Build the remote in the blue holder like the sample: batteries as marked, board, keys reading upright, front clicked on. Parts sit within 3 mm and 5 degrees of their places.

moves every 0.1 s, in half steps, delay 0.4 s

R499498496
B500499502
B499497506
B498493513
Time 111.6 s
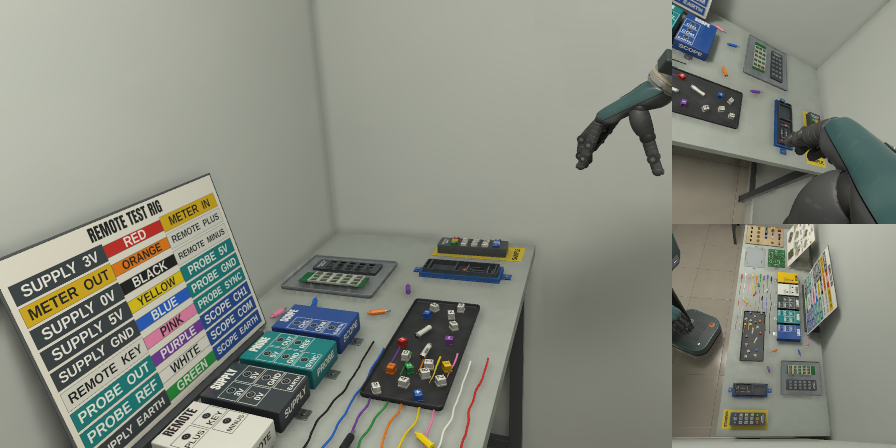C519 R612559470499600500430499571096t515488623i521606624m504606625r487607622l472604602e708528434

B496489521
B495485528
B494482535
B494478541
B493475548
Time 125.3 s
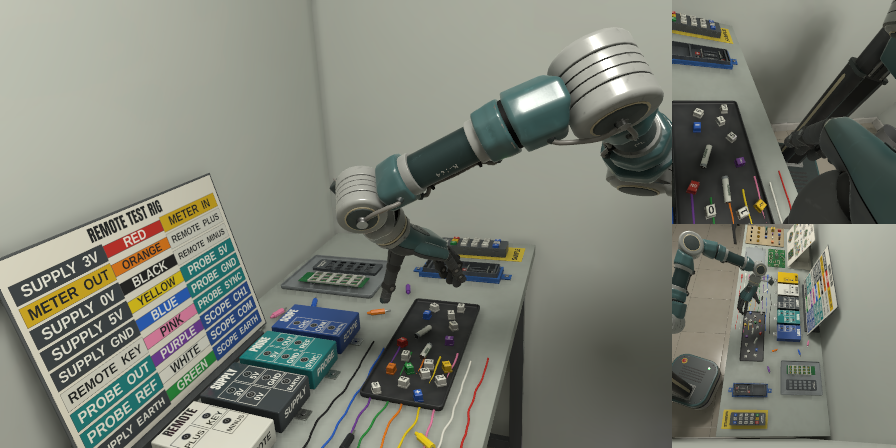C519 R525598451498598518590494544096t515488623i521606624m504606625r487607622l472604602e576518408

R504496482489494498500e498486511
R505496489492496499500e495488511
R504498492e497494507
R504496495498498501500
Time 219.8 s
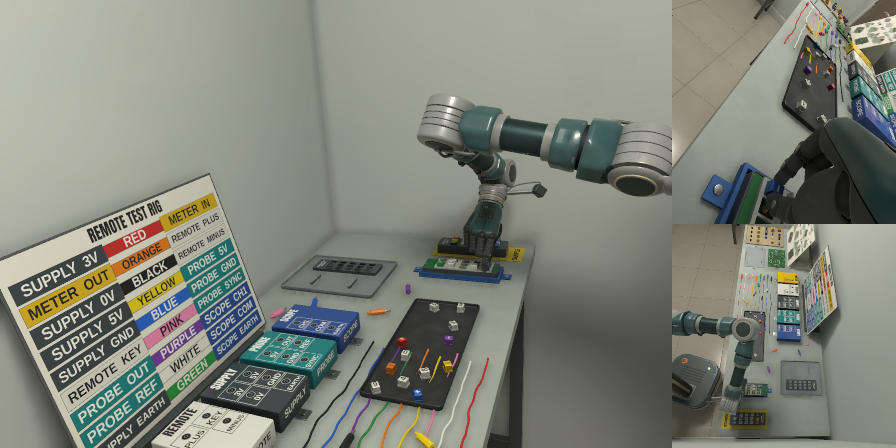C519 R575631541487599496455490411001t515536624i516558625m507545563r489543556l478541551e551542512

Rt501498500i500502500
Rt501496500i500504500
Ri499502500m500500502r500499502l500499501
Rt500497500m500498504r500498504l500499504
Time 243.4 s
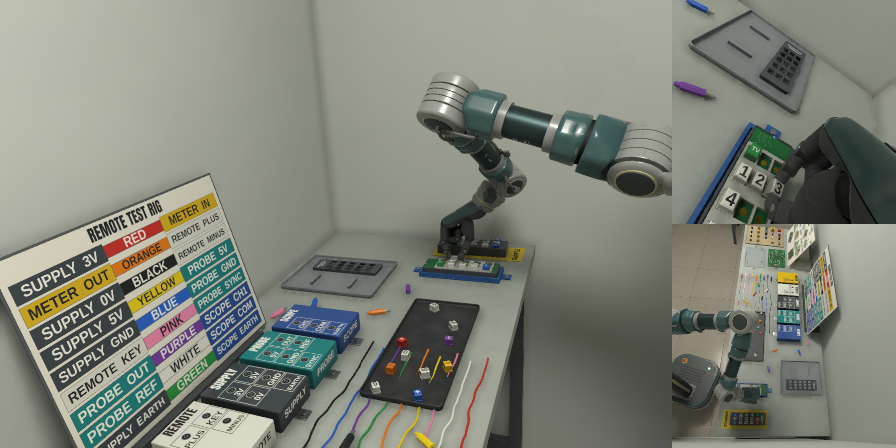C519 R561631558491599492409495542005t516533624i516561626m507545563r490543556l478542551e551533507

Rt499495501m500497506r500499504l501499503
Rm500499507r500498506l501499506
R502490499i500499500m500500505r500499505
R500478497l500499504
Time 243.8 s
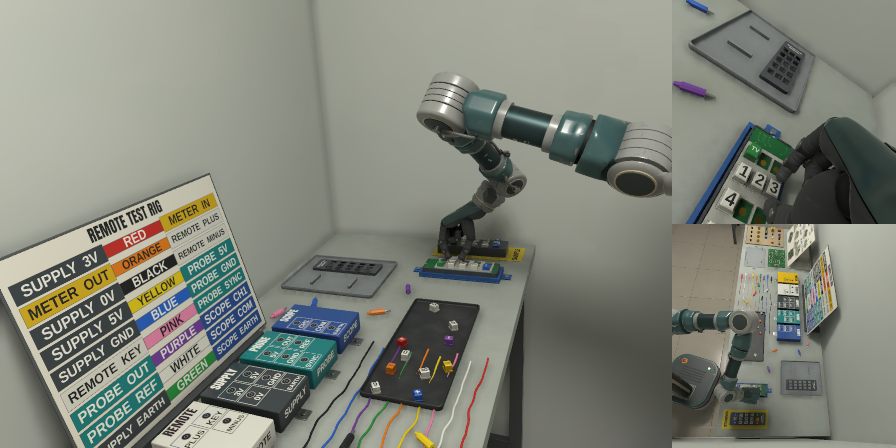C519 R561631558490599492409495542010t516530624i516565625m507545564r490542557l478541552e551533507

R497464490502504499500t500500501r500500502e498472477
R492458479503508498500t500503500m499500501r500500501e500452463
R478460449503514498500e498440440
R463468421503516498500e501428416
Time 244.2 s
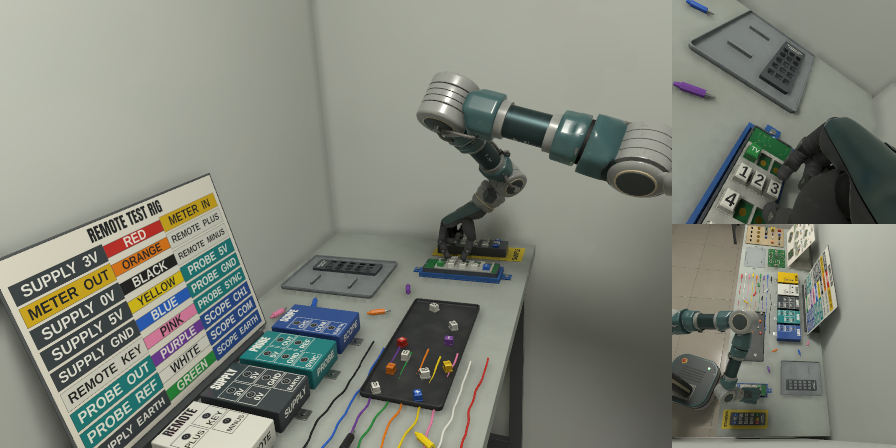C519 R561630558491599491409495542014t515526624i515566625m507543572r490540564l479539558e551533507

R450476393503518498500
R442484379502518496500
R441490373502518496500
R439494371502516496500e520454367
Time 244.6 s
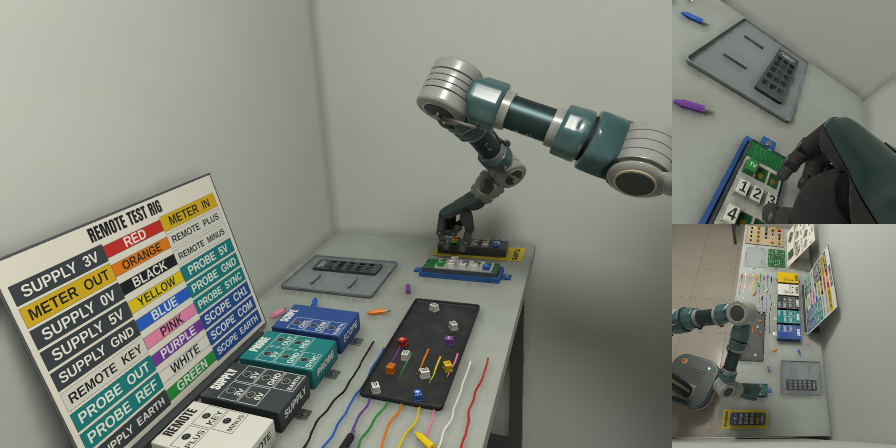C519 R559623554491599493412495547012t515527625i515565625m506543574r490540566l478539559e551524500

R439496371500516497500e525466364
R441500370500516497500e532480359
R441504370500518497500e538494357
R441508370502518496500e547504363
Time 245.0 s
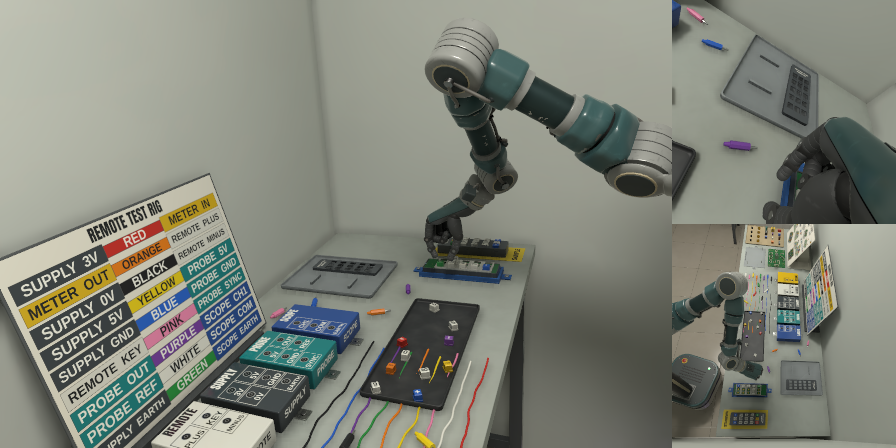C519 R548620532493600496418496557011t515528625i515565625m506543574r490540566l478539560e552510476

R439510371500516497500e551512372
R442514374500516497500e550522388
R449520389499518496500
R458524404499518496500
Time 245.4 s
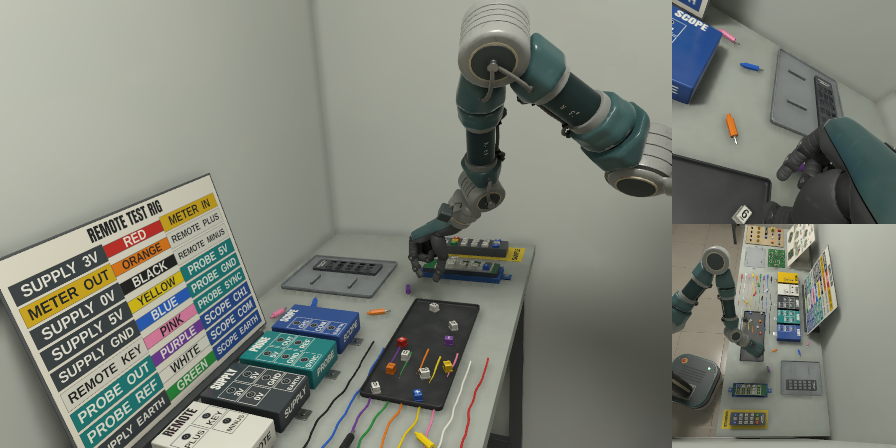C519 R536620506495600498425498566011t515528625i515565625m506543574r490540566l478539560e558506447

R471530435499514496500
R482532461500508497500
R494522485
R501508494500502500500
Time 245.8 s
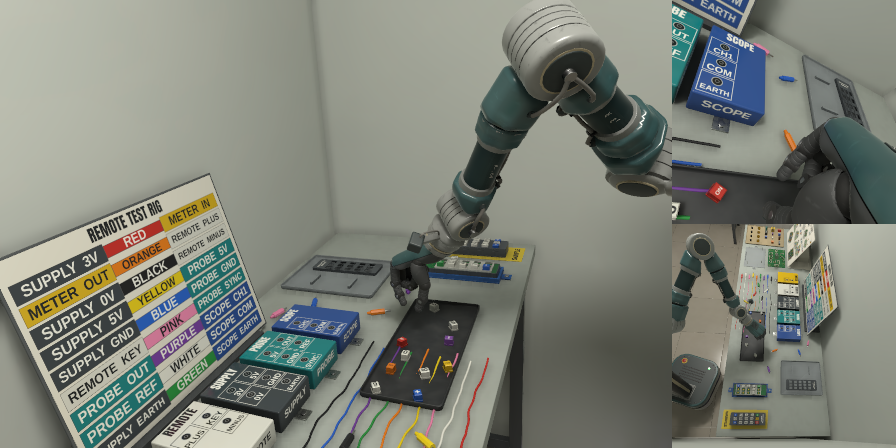C519 R524623481498600500434499575011t515528625i515565625m506543574r490540566l478539560e568509423

R503498500
hold
hold
hold
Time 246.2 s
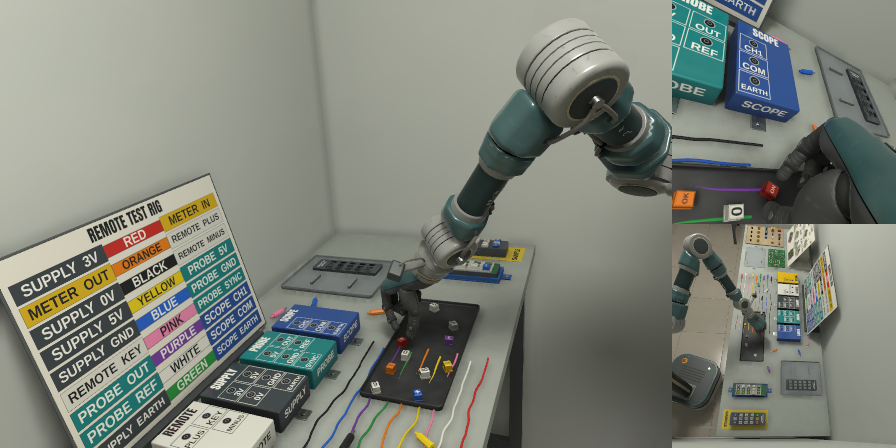C519 R520629472501600500439500579011t515528625i515565625m506543574r490540566l478539560e569516415

R501508514
R501518526
R500524524
R501522509
R503518500
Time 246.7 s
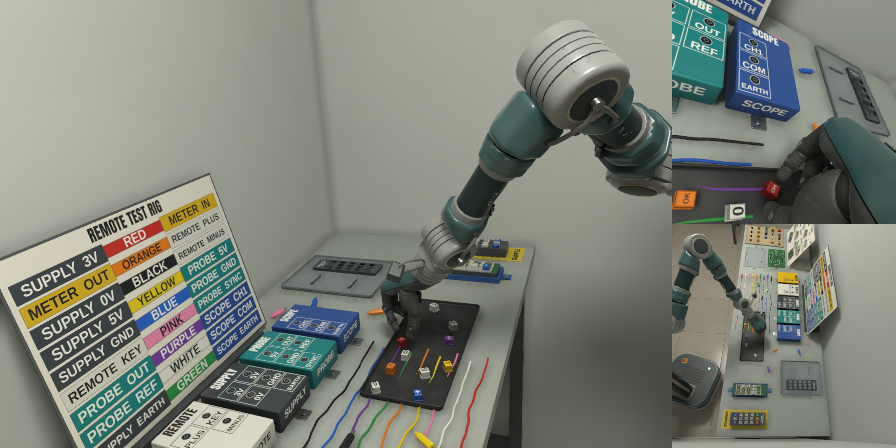C519 R520629472500600500440500580011t515528625i515565625m506543574r490540566l478539560e569516415

R504516499
hold
hold
hold
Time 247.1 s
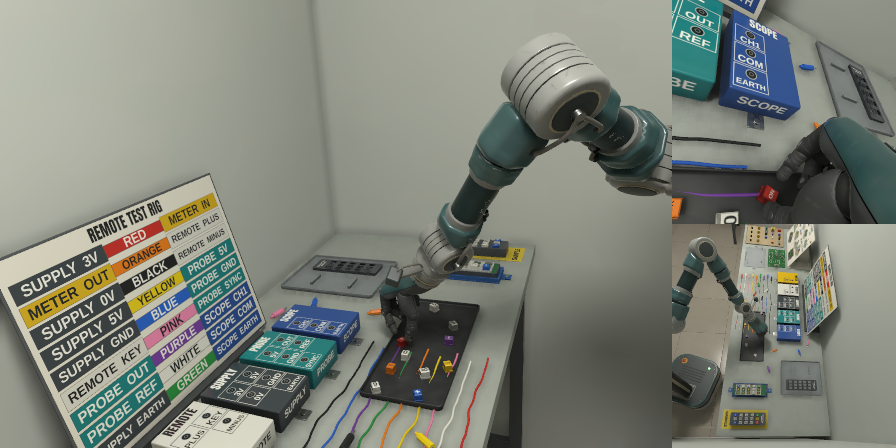C519 R519633476500600500440500580011t515528625i515565625m506543574r490540566l478539560e565520417

hold
Rt500506500i500496500
hold
Rt500506500i500495500
Rt500506500i500495500
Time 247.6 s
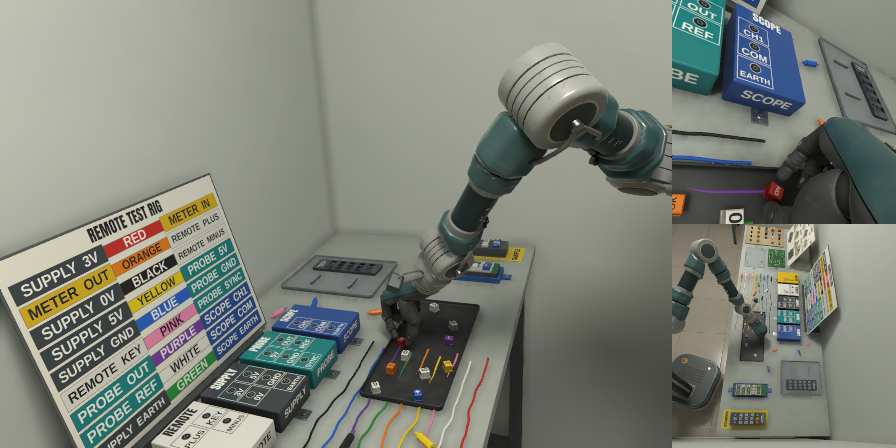C519 R520635475500600500440500580011t515528625i515565625m506543574r490540566l478539560e564522416

Rt500505500i500495500
Rt500502500i500498500
R503500500t501506498i501495498
Rt501511496i502490496m500500497r500500497l501501498
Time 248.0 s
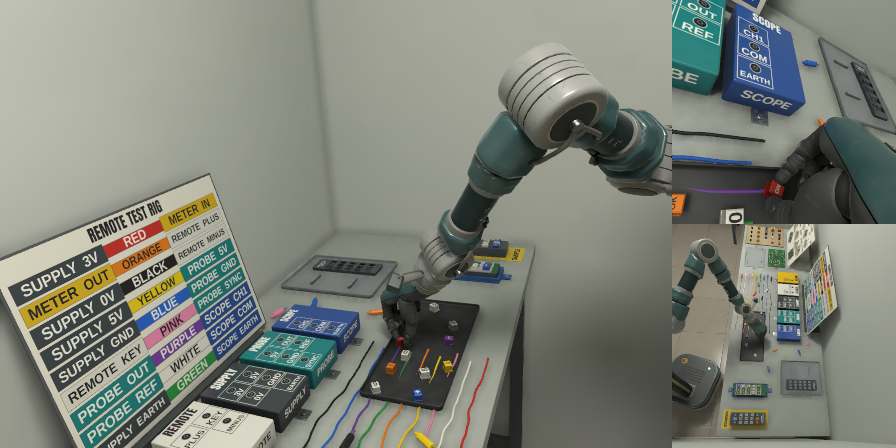C519 R520635475500600500440500580003t515534625i515561625m506543574r490540566l478539560e564522416

Rt501514495i502487495
Rr500500497l501501497
R503490500i502487496m500500497r500500497
R503478500r500500497l500500498
R506464508500506500500m500500497r500500497l500500498
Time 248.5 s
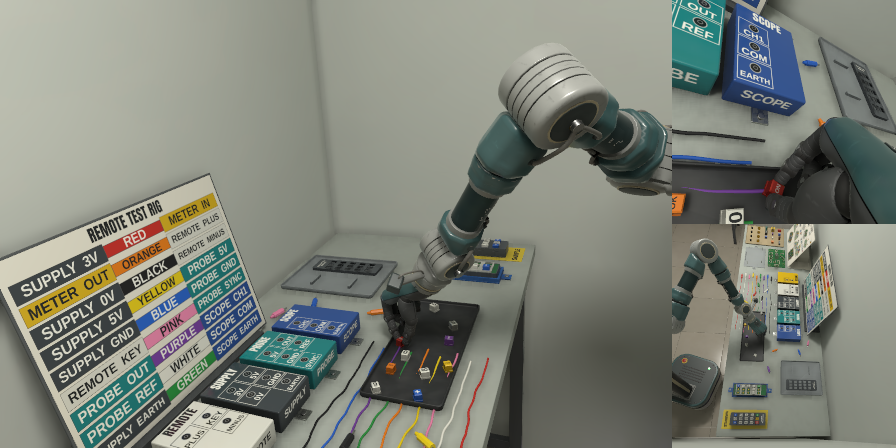C519 R520635475500600500440500580000t515536625i516559625m506543573r490540565l479539559e564522416

R512456523502520499500m500500497r500500497l500500498
R524454554505532496500
R537458586506536495500t502513495m500500497r500501498l500501498
R546466612506538495500
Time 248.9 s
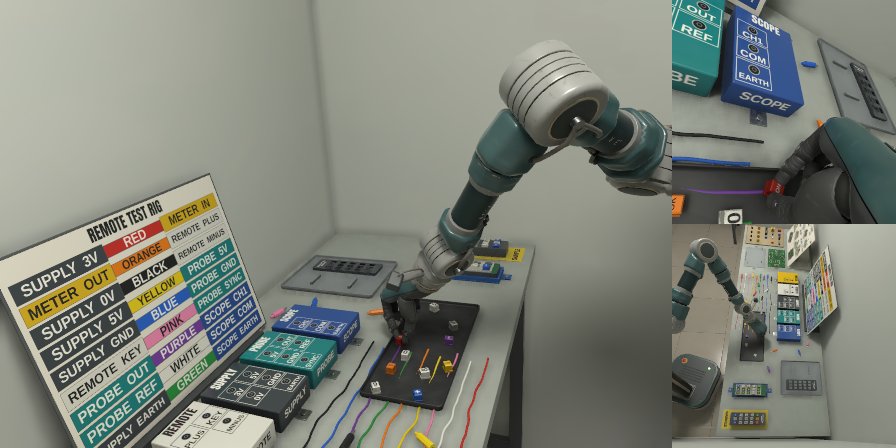C519 R520634475500600500440500580000t515537624i516559625m506544570r490540561l479540556e565520417

R550474621505538496500m500500497r500501498l500501498
R551480623505540496500
R553484622505540494500
R551486623505538494500t502513496m500501499r499501499l500501499
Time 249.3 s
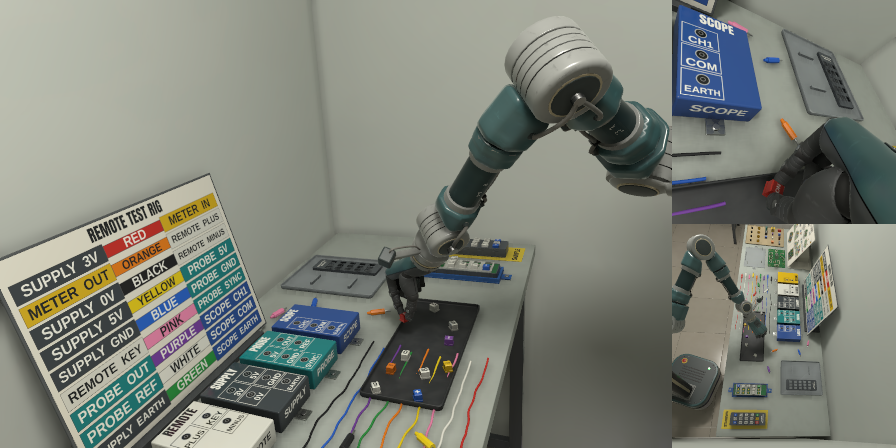C519 R524625485502600502455499589000t515537624i516559626m506544567r490540558l479540554e566514420

R551490623505538494500
R553492625505538494500
R551496623504538492500e459524591
R551500623503538493500e461530597
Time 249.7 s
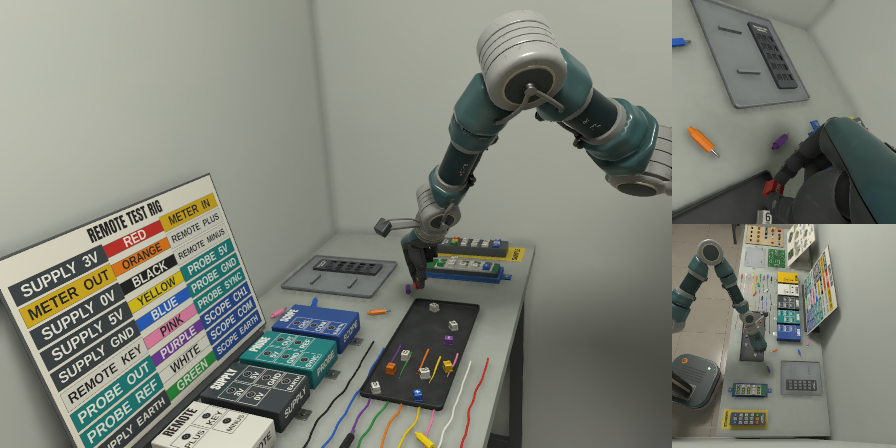C519 R534621509507600504480497598000t515537624i516559626m506544564r490541557l478541552e559512434

R551506623503538493500
R548510611503538493500
R539516588503538493500
R525520556502534496500
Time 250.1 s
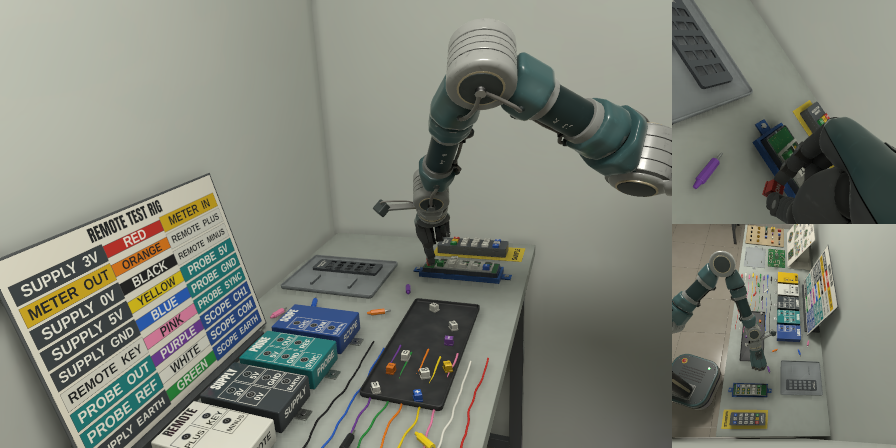C519 R544620534513599504506495600000t515536624i516559626m506545563r490542556l478542551e551513451

R515526531502526496500
R507522513500516497500
R502512503502506499500
hold
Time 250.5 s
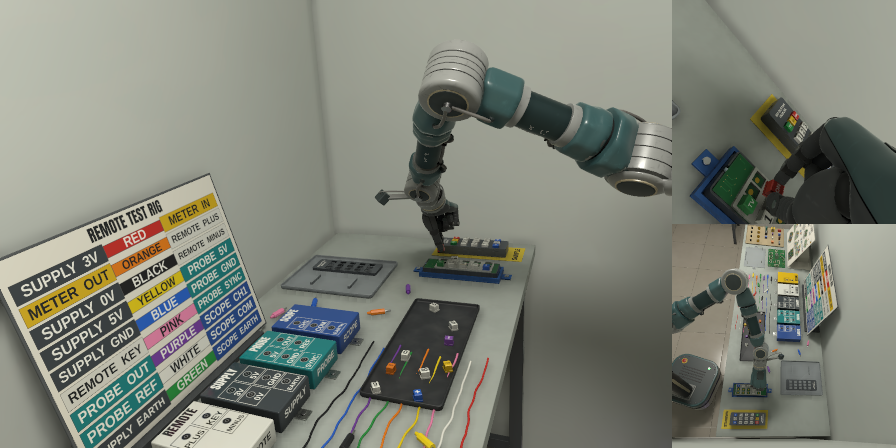C519 R553622555518598500532494594000t515537624i516559626m506545563r490542556l478542551e546520470

hold
hold
R502510499502500496500
R500520497507500493500
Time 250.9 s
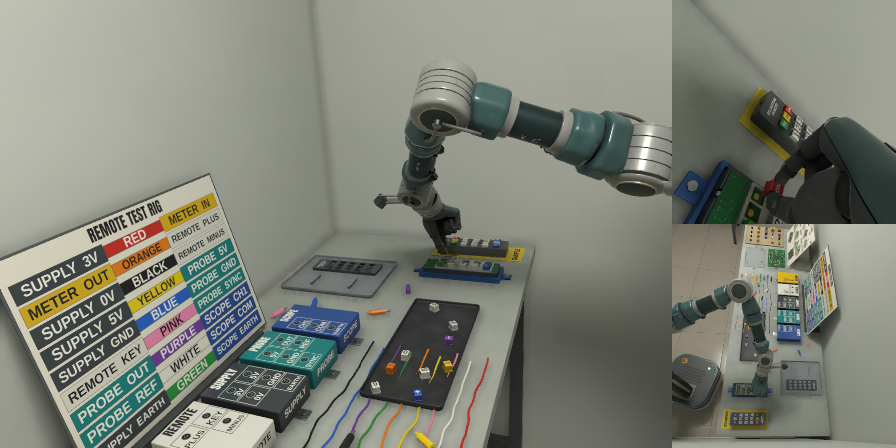C519 R555626560520598498544492589000t515537624i516559626m506545563r490542556l478542551e543526475

R500522497
R500514497
R502508499
hold
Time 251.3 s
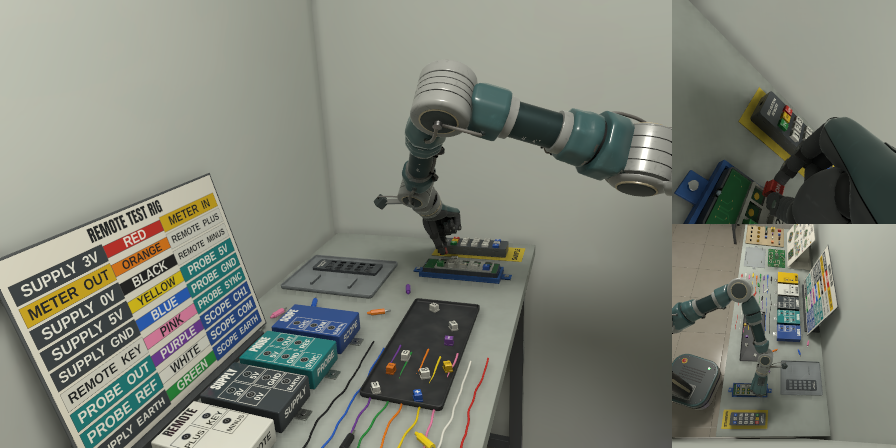C519 R555627559521598499544491590000t515537624i516559626m506545563r490542556l478542551e543527474

R499500498
R498500497
R499502498
hold
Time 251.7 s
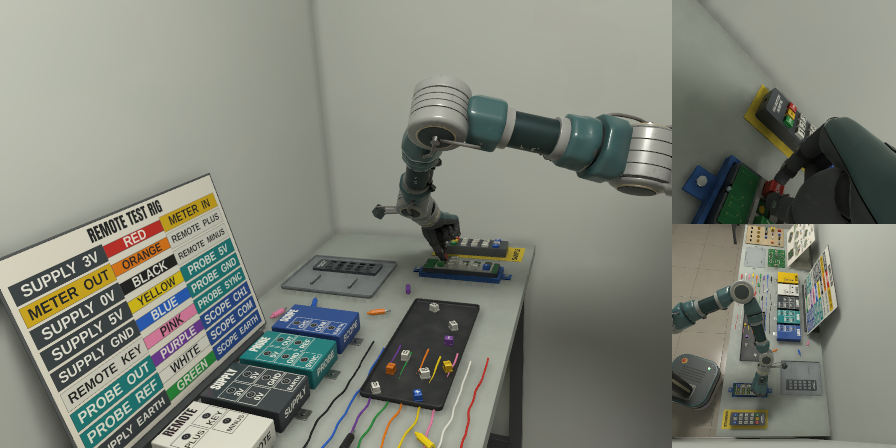C519 R555630559524597502543488589000t515536624i516559626m506545563r490542556l478542551e541532473

R507502500503500510500
R509500499505500521500
R509498499504500519500
hold
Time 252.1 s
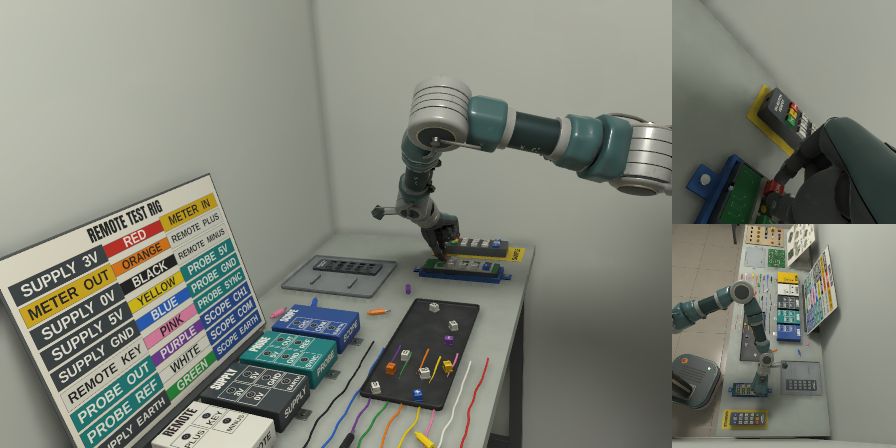C519 R554630559524597502543488589000t515536624i516559626m506545563r490542556l478542551e541532473

R503500500
hold
hold
hold
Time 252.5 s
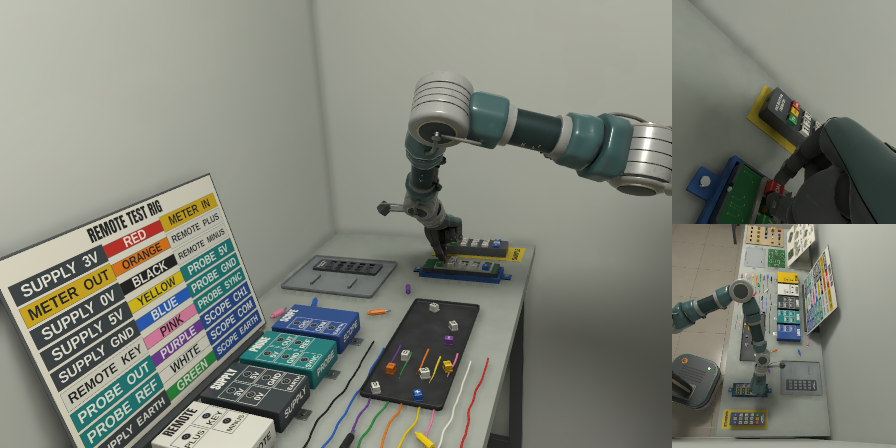C519 R554631559514599504545490589000t515536624i516559626m506545563r490542556l478542551e542530473

hold
R504500499
hold
hold
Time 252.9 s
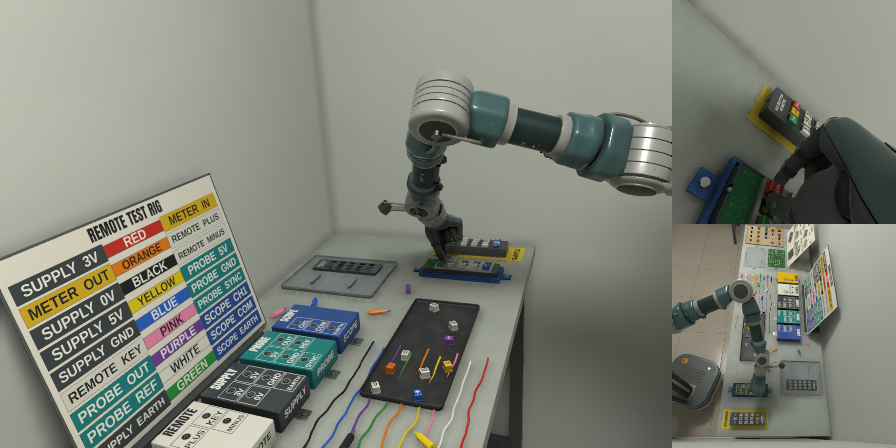C519 R554631559514599504545490589000t515536624i516559626m506545563r490542556l478542551e542530473

hold
hold
Rt501506498i501493498r500501500
Rt501500500i500499500r500500499
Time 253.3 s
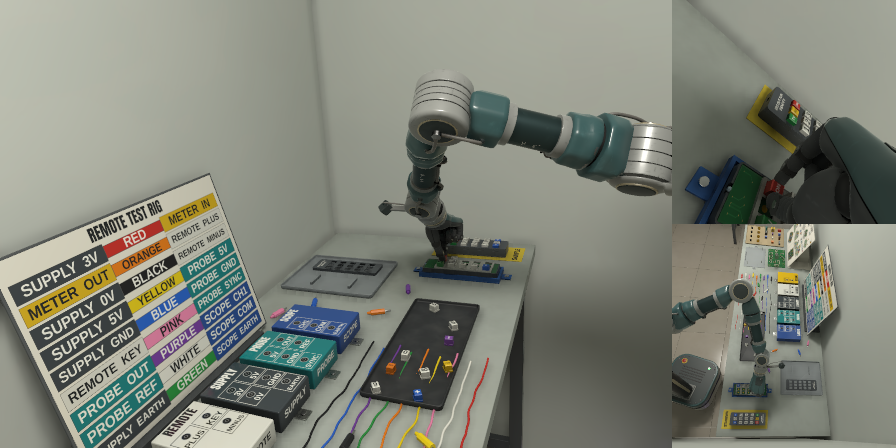C519 R555631559514599504545490589000t515536624i516559626m506545563r490542556l478542551e542530473

Rt500499500i500501500r500499500
Rt500499500i500502500r500499500
Rt500498500i500502500
Rt500497500i500503500r500501500
Rt500496500i499503500
Rm500501503r500498502l500499501
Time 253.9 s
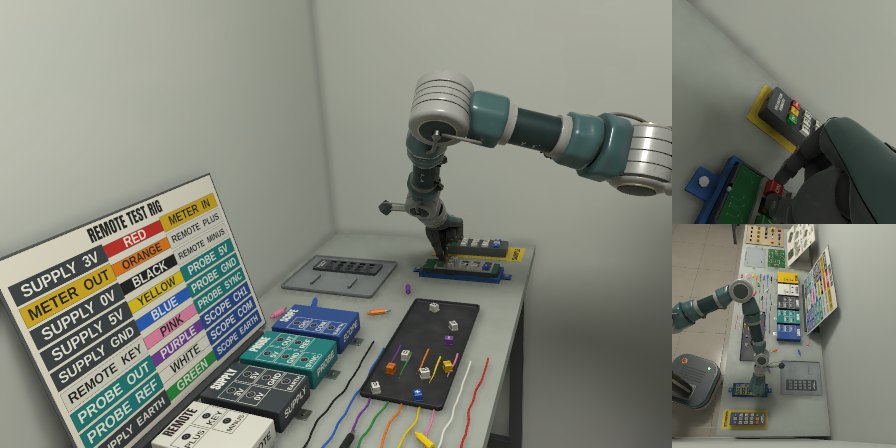C519 R555631559514599504545490589002t515535625i516560626m506545563r490542556l478542551e542530473

Rm500500505r500499506l501498505
Rm500499505r500499505l501497505
R503494500l501498505
R503484500m500498505r500501504l500499504
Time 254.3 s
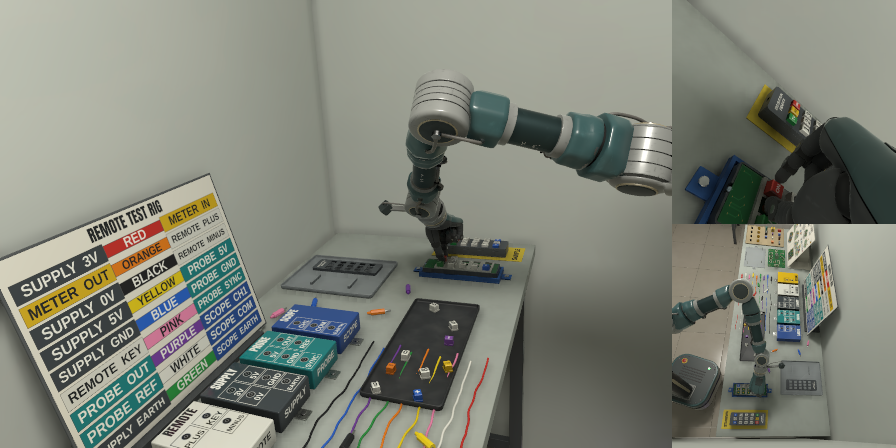C519 R555631559514599504545490589007t515532625i516563626m506545563r490542556l478542551e542530473

R503472498500502500500l500500503
R503460493500508503500
R495456476499514506500m500500502r500500502
R487458451499520506500m500501502
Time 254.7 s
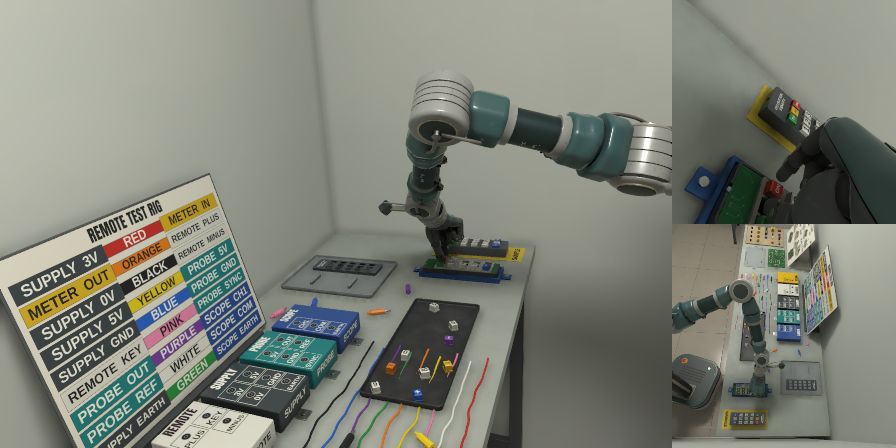C519 R555631559514599504545490589009t515530624i515564626m506544568r490540561l479539556e542529473

R477466420499522506500r500499501
R470476396499524506500
R466486384499524508500
R465494382499526508500
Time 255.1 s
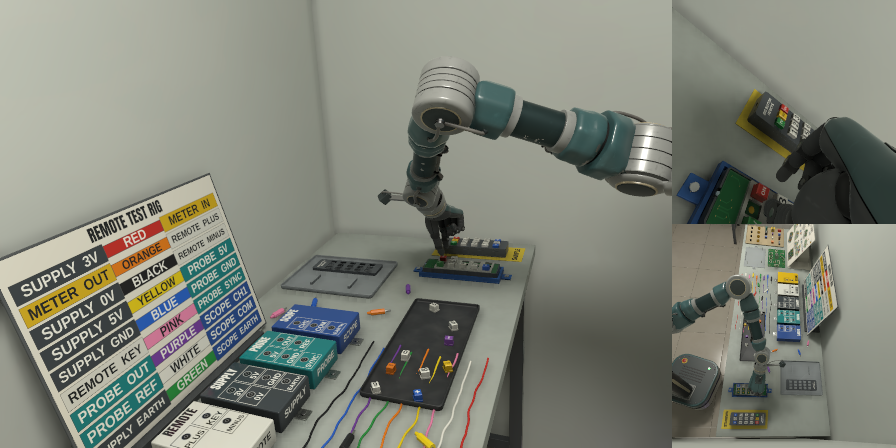C519 R554624557512599503549491587008t515530624i515564626m506542572r490541565l478539559e544524471

R465502382497526507500
R465510382497524507500
R468520390499524508500
R472530407499524508500
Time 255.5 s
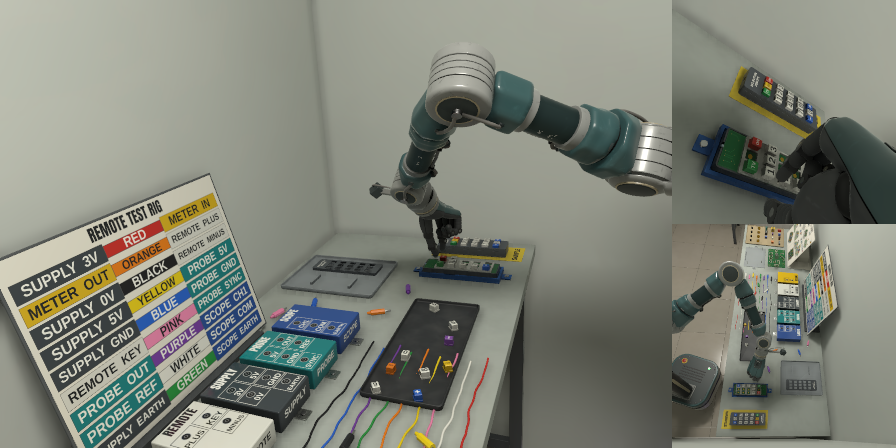C519 R548619538508600502562494578009t515530624i515564626m506543574r490540566l478539559e547519455

R482538434499522506500
R492542464498518504500
R499534488500512503500
R502518499
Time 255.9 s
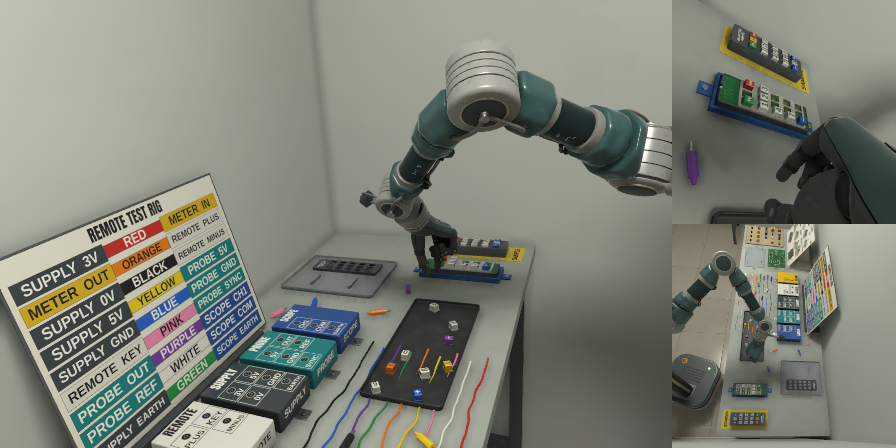C519 R541620515504600501575497566009t515530624i515564626m506543574r490540566l478539559e551520440

hold
hold
hold
hold
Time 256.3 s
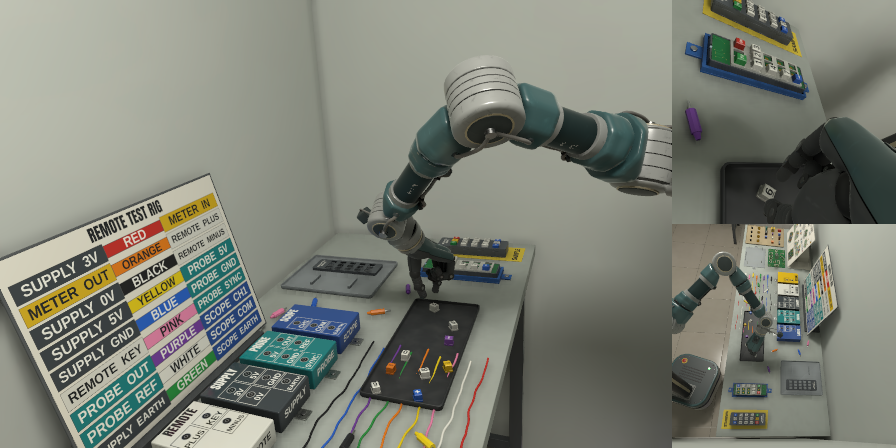C519 R538628506501600500583499556009t515530624i515564626m506543574r490540566l478539559e549525438

hold
R501498502
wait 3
R514510499498500501500
R523520498
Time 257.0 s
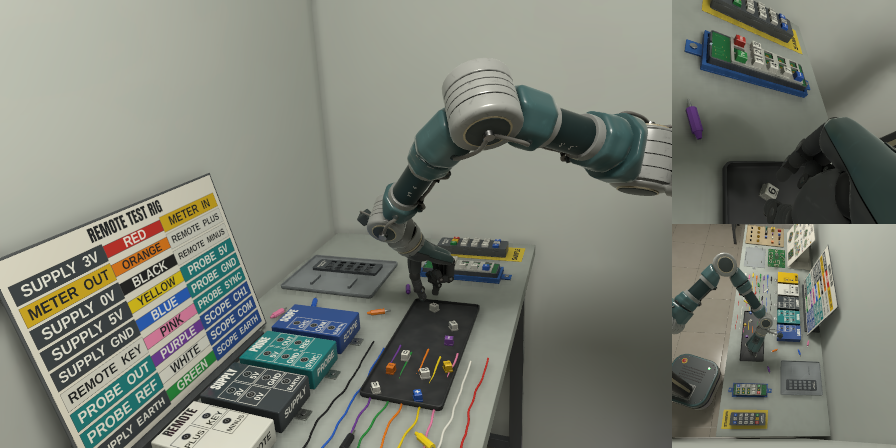C519 R537629506501600500583499555009t515530624i515564626m506543574r490540566l478539559e549525438

R523526498
R512522499
R503520500
R500516500
R502510499
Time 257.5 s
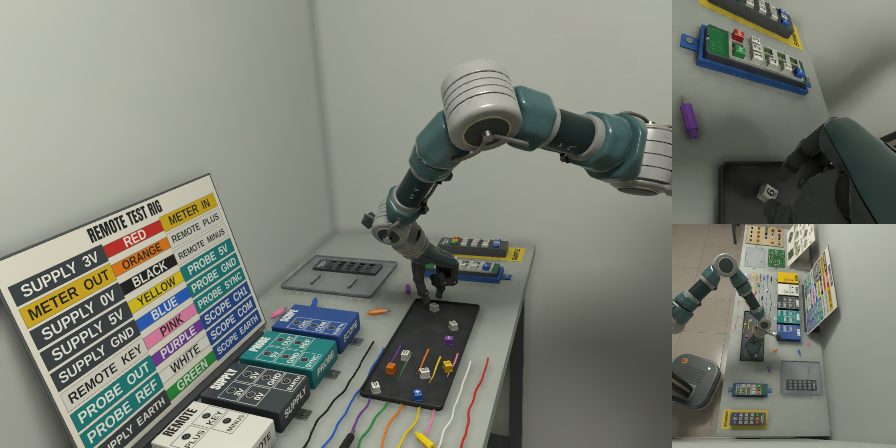C519 R540631506500600500583500555009t515530624i515564626m506543574r490540566l478539559e549526438

hold
hold
hold
Rt500505500i501493500
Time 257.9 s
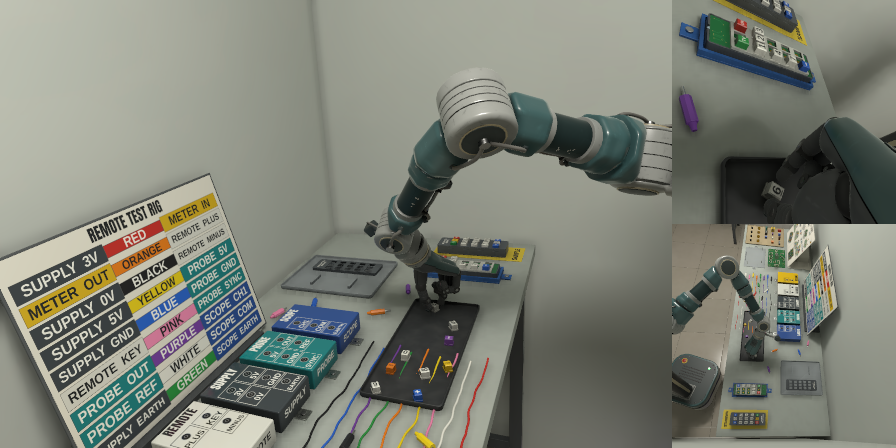C519 R540635506500600500583500556009t515530624i515564626m506543574r490540566l478539559e547528439

hold
Rt500505500i501492500
Ri501494500
Rt501505498i501493497
R503500500t501510496i502489495m500500497r500500498l501500498
Rt501514495i502487494r500500497
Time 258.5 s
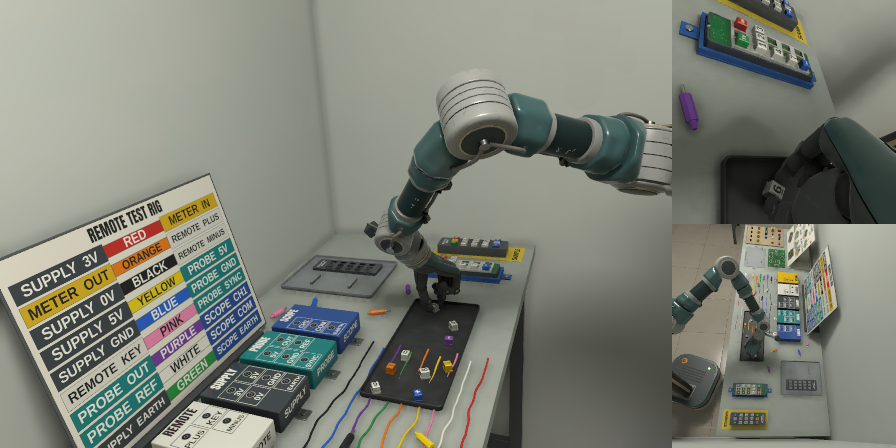C519 R540635506500600500583500555003t515533625i516560626m506543574r490540566l478539559e547529439

Rm500500497l501501497
R503492500m500500497r500500497
R503478500t502513496m500500497r500500497l501500498
R503460500501496502500m500500497l500500498
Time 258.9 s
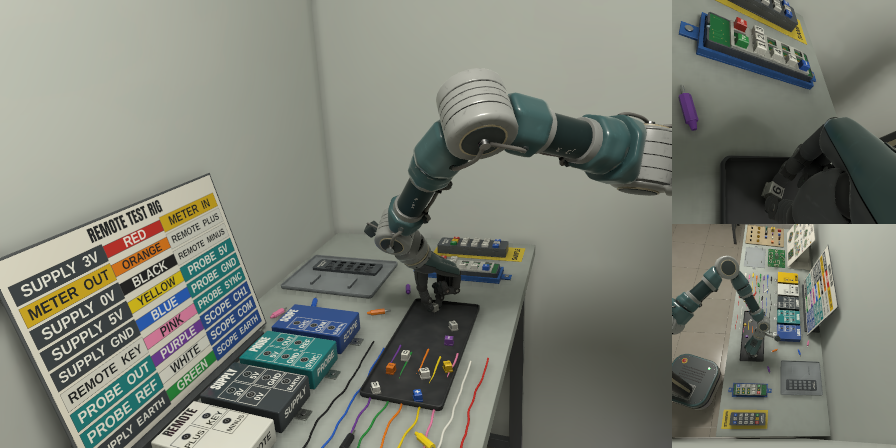C519 R540635506500600500583500555001t515534624i516557626m506543573r490540565l479539559e547529439

R503444498505488504500m500500497r500500497l500500498
R514436517508480504500
R535436552511478505500m500500497r500501497l500501498
R552448586511476505500
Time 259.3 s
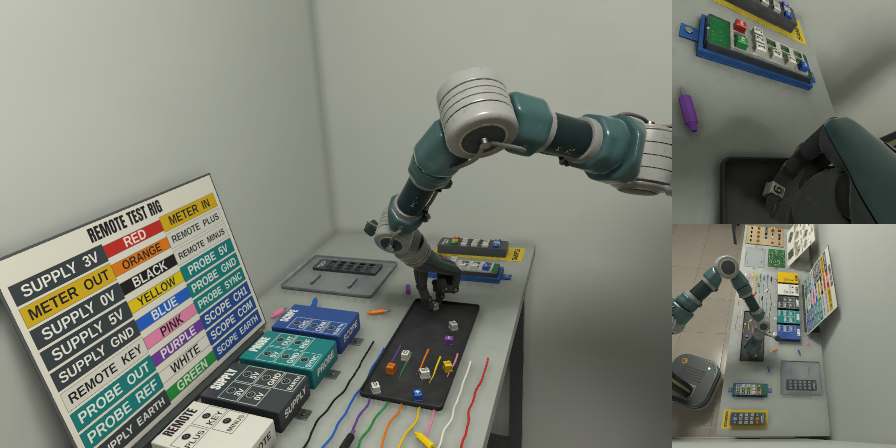C519 R540634506500600500583500555001t515534624i516557625m506544569r490540561l479540556e548527439

R562468603511476505500m500500497l500501498
R567484610511476505500m500501498r500501499
R569494610511476505500
R569504610509476506500
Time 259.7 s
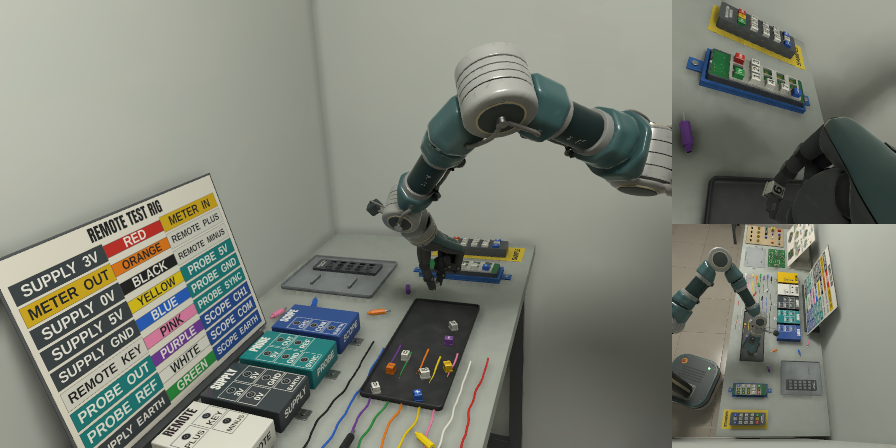C519 R543622510497600504576499564001t515534624i516557625m506544566r490540559l479540553e553520435

R568514609509476506500r499501499l500501499
R560522597510476507500
R549526575510476507500
R534530547510478507500
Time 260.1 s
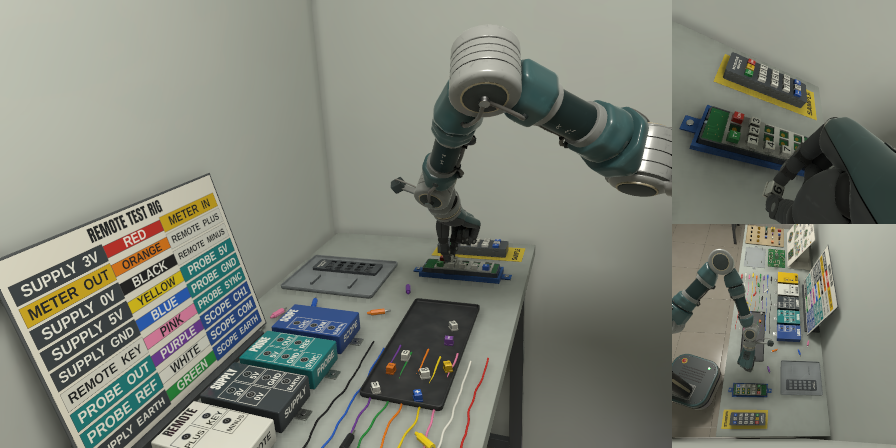C519 R555618531493599510565497576001t515534624i516557625m507545563r490541557l478541551e552515447

R518532524506484505500
R507526510505492504500
R502514503
hold
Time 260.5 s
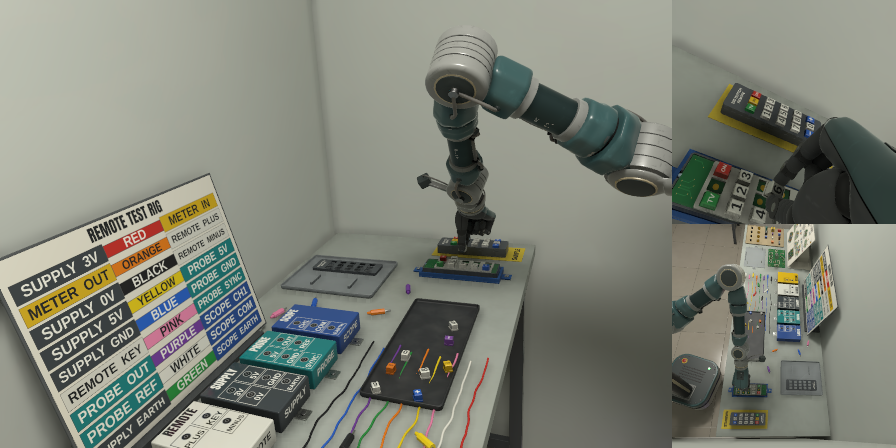C519 R566622550486598513552496586001t515534624i516557625m507545563r490542556l478542551e549514469

hold
R502508499496500501500
R500516500492500499500
R501518502
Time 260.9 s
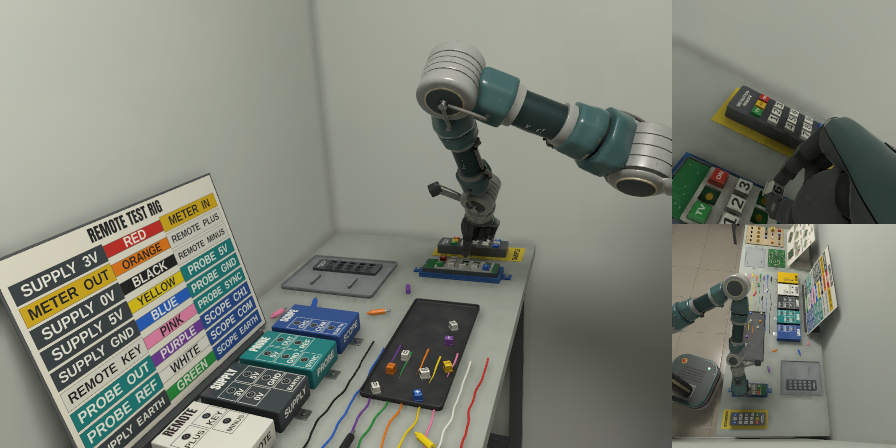C519 R568627554483597516545494589001t515534624i516557625m507545563r490542556l478542551e546520475

R501514502
hold
R502504496
R504500495
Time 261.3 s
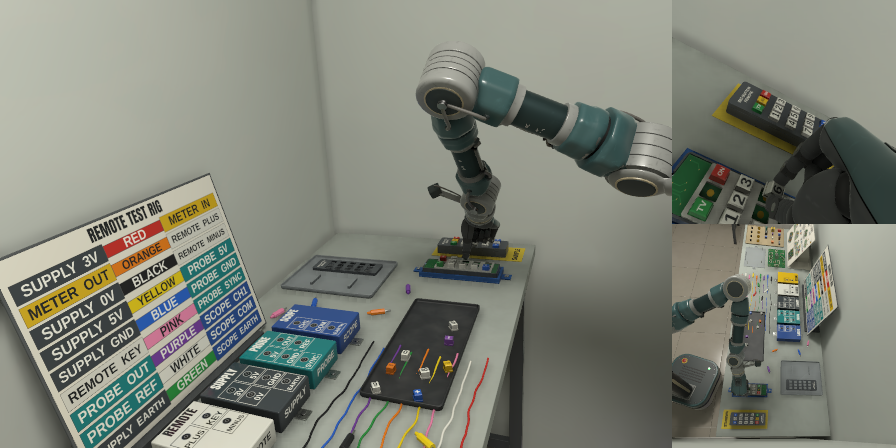C519 R568629553483598513545496589001t515534624i516557625m507545563r490542556l478542551e547520477

R504500495
R503500498
R502502499499500498500
R498502501493500490500
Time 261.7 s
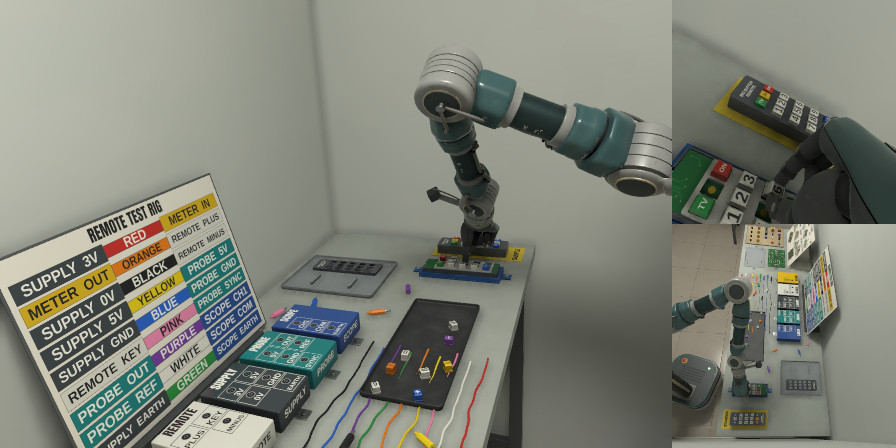C519 R568630553483598512545497589001t515534624i516557625m507545563r490542556l478542551e546521478

R496502505490500483500
R498500504491500484500
hold
hold
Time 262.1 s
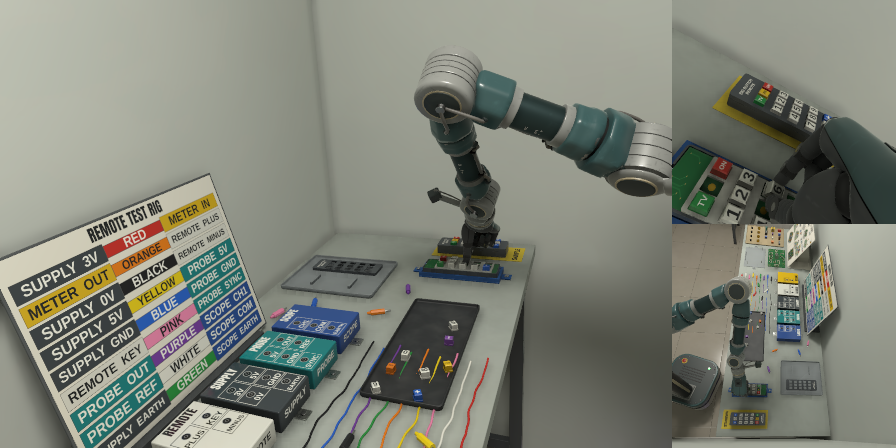C519 R568631553484598512545497589001t515534624i516557625m507545563r490542556l478542551e546521478

hold
hold
Rt502510497i502491497r500501500
Rt501503499i501497499r500501500
